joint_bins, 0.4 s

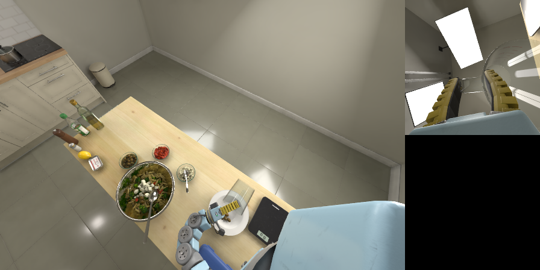R joints 37 -8 -17 20 -131 -38 29, 95 -180 202, -75 -61 26, -19 -18 -97, 49. Torso joints 536. Base. Camera 240 -64 969, 15 -49 -86, -96 -29 0

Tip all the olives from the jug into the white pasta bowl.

141 123 119 137 120 144 103 108 128 128 128 128
